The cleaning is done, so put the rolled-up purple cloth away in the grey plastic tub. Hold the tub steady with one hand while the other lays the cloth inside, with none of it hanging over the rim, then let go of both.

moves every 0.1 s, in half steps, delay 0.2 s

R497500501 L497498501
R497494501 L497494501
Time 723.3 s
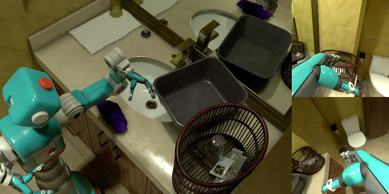C556 R437725328579532552538542417063t510492581i514569582m503570583r492570580l481569568e376744301 L502728400512546412402519497063t510508581i514431582m503430583r492430580l481431568e475767443

R495480502e504486500 L495482502e506484492
R495464502e506472501 L495464502e508470489
R495452502e506460501 L496450500e507456490
R497444501e508454502 L496444500e507446495
R497448501e508456502 L497446501e506450497
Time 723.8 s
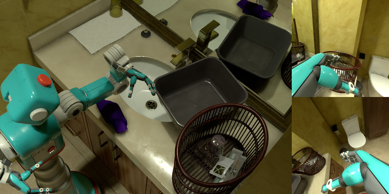C556 R437719328579532552538542417063t510492581i514569582m503570583r492570580l481569568e376740301 L501723400512546412402519497063t510508581i514431582m503430583r492430580l481431568e476764442

R497456501e504462502 L497456501e502458496
R498458499e502462501 L497458501e503460495
R498456499e502462501 L496456500e503458495
R496458500e501462503 L498456499e504460493
R496468500e496470500 L498468499e503470490
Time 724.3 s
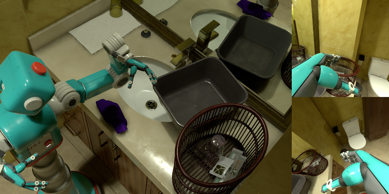C556 R437706328579532552538542417063t510492581i514569582m503570583r492570580l481569568e378729302 L501710401512546412402519497063t510508581i514431582m503430583r492430580l481431568e478751441

R498484499 L498484499e504486488
R498496499
hold
hold
L495496502
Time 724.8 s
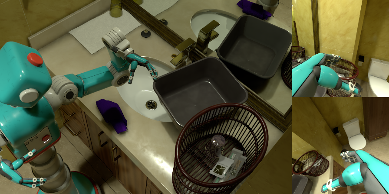C556 R437701328579532552538542417063t510492581i514569582m503570583r492570580l481569568e377722302 L502705400512546412402519497063t510508581i514431582m503430583r492430580l481431568e478745439

Rt500503501i500497501m500496500r500497500l500498501 L495498502t500497501i500503501m500504500r500504500l500502501
R501502503494496499500t500509501i500491501r500494500l500496502 L498508504507498495500t500492501i500507501m500501500r500506500l500504502
R508506506484490500500t500507502i500496501m500498500r500494500l500496502 L502520508516496488500t500492502i500504501m500502500r500506500l500504502
R519512508474482502500t500504500i500497500m500495500r500495500l500496502 L509546516526492482500t500496500i500504500m500505500r500505500l500504502
R527514510465474502500t500502499i500498499m500495500r500495500l500499501 L518572526536488476500t500498499i500503499r500505500l500501501e478560495
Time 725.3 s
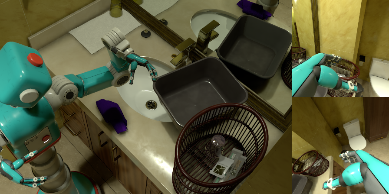C556 R438702328578533553540539417057t510498583i514563583m503566583r492566580l481566569e377722302 L502706401514549414402521496058t510502583i514436583m503432583r492435580l481434569e478745439

R531514510462470500500t500501499m500495500r500496500l500498501 L524590531540484476500m500505500r500504500l500502501e459576501
R533514511462470498500t500502499i500497499m500496500l500497501 L526598537540482476500t500498500i500503500m500505500l500503501e443582501
R530514512463470496500t500504500i500498500m500498500 L527604539538478480500t500496500m500502500e432584491
R530514512466470495500t500502500m500498500l500499500 L527606539537476481500t500498500m500502500l500501500
R533516511465468493500m500499500l501499501 L529606536538472484500t500496500i500502500
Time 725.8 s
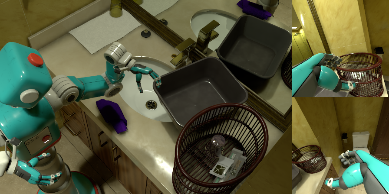C556 R446706331564551557559513421048t510502582i514559582m503560583r492560580l481561571e384724302 L509729409536568436410542494048t510498582i514440583m503440583r492441580l481439571e470761437

R536520513466466491500l501498501 L530606532538468489500t500501500i500500499
R539526516466466487500 L532600529540464494500
R542532518466464484500l500501500 L532592524540462497500i500499500
R544536524466464479500 L531578514540460501500
R543542525468466479500 L528562506537460506500e502520445
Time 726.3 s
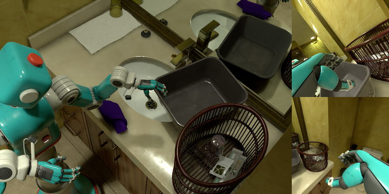C556 R456712334552565556580485443045t510503582i514559583m503559583r492559580l482559572e391729302 L518757419556579476417555487045t510497582i514442582m503441583r492441580l481439571e451779431

R543546525469470477500 L525544500537460511500e521514439
R543548525473472474500 L522532493536460517500e534504445
R539546528474474472500 L518524492536460522500
R538544527475476471500 L514518494534462525500
R534540525477480472500 L509516496533466527500
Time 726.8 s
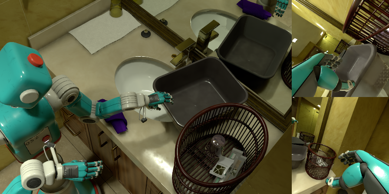C556 R468724340551569552586455476045t510503582i514559583m503559583r492559580l482561571e397739304 L526771420548585524418553476046t510497582i514441583m503441583r492441580l481439571e451783419

R532536521480484473500 L508516498531470528500
R523526517486488479500 L504514500523478524500
R513516509491492484500 L501512503516486517500
R504508505494496490500 L498506504509492509500
hold
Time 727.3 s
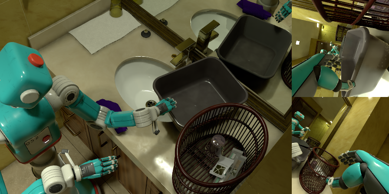C556 R478734346558566548575434499045t510503582i514559583m503559583r492559580l482561571e402748308 L528776419518581555415541467046t510497582i514441583m503441583r492441580l481439571e461780410

hold
L497498501500500500500
hold
R495498502
hold
R495496502
hold
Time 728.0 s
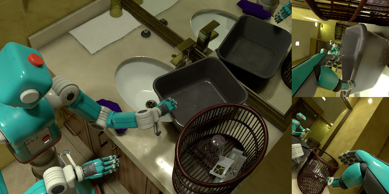C556 R478734346560565547573432501045t510503582i514559583m503559583r492559580l482561571e402749309 L528777420514580558415539466046t510497582i514441583m503441583r492441580l481439571e462779410

R495498502
hold
L497506505
L501524514
L505540525501500503500
L505548532
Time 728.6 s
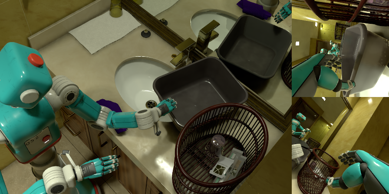C556 R478734346560565547574432501045t510503582i514559583m503559583r492559580l482561571e402749308 L528778421514580558415540466046t510497582i514441583m503441583r492441580l481439571e461780411

L503546533501500503500
L499536527
L492524514
L479510498
L463502485
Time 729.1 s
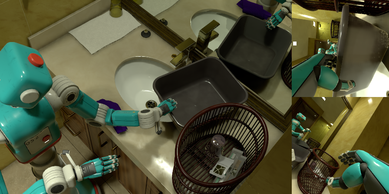C556 R478734346560565547574432501045t510503582i514559583m503559583r492559580l482561571e402749308 L530789428512580558414538466046t510497582i514441583m503441583r492441580l481439571e459781414

L450498475
L443498472500502500500e462514498
L439498470e461510509
L436498470500502500500e466506521
L436498470e471504525
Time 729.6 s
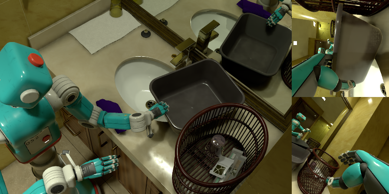C556 R478734346560565547574432501045t510503582i514559583m503559583r492559580l482561571e402749308 L520790424513580558414538467046t510497582i514440583m503441583r492441580l481439571e451784414

L437500469502502501500e466506509
L439500470502504501500i500502500e458508489
L437498469e456506485
L437498469500502500500
L441500471i501503501
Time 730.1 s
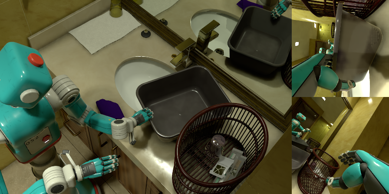C556 R478734346560565547574432501045t510503582i514559583m503559583r492559580l482561571e402749308 L505790416514580558413538469047t510497582i513440582m503441583r492441580l481439571e441785417

L446500473500502500500
L455500478
L466498484500502500500
L479488484
L493468478
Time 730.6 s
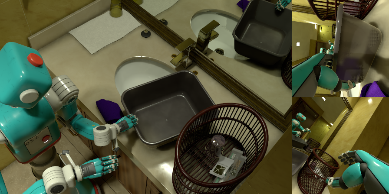C556 R478734346560565547573432501045t510503582i514559583m503559583r492559580l482561571e402749308 L490790408515580558412538470046t510497582i514441583m503441583r492441580l481439571e430786415

L501454473
L501452473i499500500
L500460479i499498500
L498478490
hold
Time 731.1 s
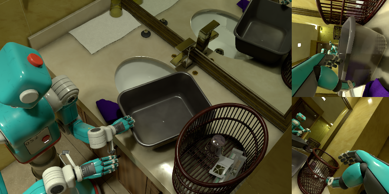C556 R478734346560565547573432501045t510503582i514559583m503559583r492559580l482561571e402749308 L488782402515580558412538471045t510497582i514443583m503441583r492441580l481439571e432786408

hold
hold
hold
L497494501505500496500
L496490500511498488500e507500508
L493484505517496482500
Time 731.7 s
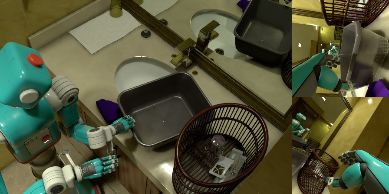C556 R478734346560565547573432501045t510503582i514559583m503559583r492559580l482561571e402749309 L488779401515580558412538471046t510497582i513441583m503441583r492441580l481439571e434786406

L490480510519494476500t500507500i500493500m500493500r500493500l500495498
L482480520520494475500t500511499i500489499m500489500r500491500l500492497
L473484533521492473500r500492500
L462494554517490473500r500495500
L452506569511490474500
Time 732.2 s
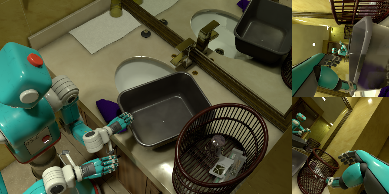C556 R478734346560565547573432501045t510503582i514559583m503559583r492559580l482561571e402749309 L487775403526567569421556475059t510504582i514434583m503435583r492435580l481434569e433786410

L446520575501490480500e446468584
L444534575493488487500e445458577
L448548572486488497500e445452564
L452554565478486504500e451454549
L465552549473486508500
